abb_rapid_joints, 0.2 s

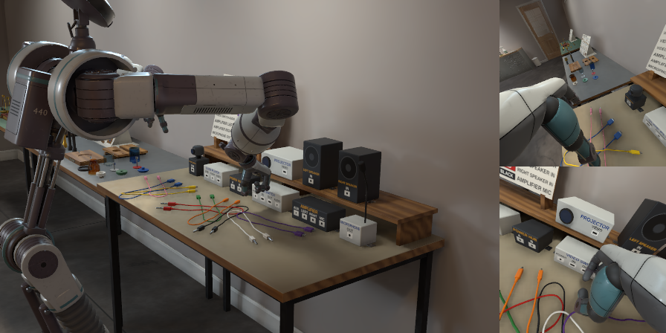R joints 107 24 -122 98 -141 47 -72, 729 50 871, -1 20 -98, 100 3 0, 8, tips 24 38 134, 26 78 135, 9 54 93. L joints 127 79 -119 124 -127 99 -40, 573 509 1075, 25 0 -97, -1 -100 0, 83, tips 21 14 152, 22 -125 154, 8 -55 93. Torso joints 522. Base. Camera -589 -1731 1571, 57 78 -26, 81 -59 0
T_ROB_R: MoveAbsJ [106.9,23.7,-121.6,98.4,-141.5,47.5,-72.4], vmax, fine, tool0;
T_ROB_R: g_MoveTo 8.1;
T_ROB_R: Set_thumb [24.4,37.7,133.6];
T_ROB_R: Set_index [26.5,78.1,135.1];
T_ROB_R: Set_middle [8.5,54.4,92.8];
T_ROB_L: MoveAbsJ [126.9,78.8,-118.7,124.3,-126.9,98.6,-40.5], vmax, fine, tool0;
T_ROB_L: g_MoveTo 83.5;
T_ROB_L: Set_thumb [21.5,13.8,151.8];
T_ROB_L: Set_index [22.0,-125.4,154.1];
T_ROB_L: Set_middle [8.1,-54.8,92.9];
Set_torso [521.9];
Set_base [0.0,0.0,0.0];

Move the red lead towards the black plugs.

T_ROB_R: MoveAbsJ [104.6,19.5,-121.7,92.3,-141.2,42.6,-76.4], vmax, fine, tool0;
T_ROB_R: Set_thumb [24.3,37.9,133.6];
T_ROB_R: Set_index [26.7,78.6,135.2];
T_ROB_R: Set_middle [8.2,54.4,93.1];
T_ROB_L: g_MoveTo 83.3;
T_ROB_L: Set_thumb [21.5,13.6,151.9];
T_ROB_L: Set_index [21.8,-129.6,152.5];
T_ROB_L: Set_middle [8.1,-54.8,92.8];
Set_base [0.0,0.2,0.0];
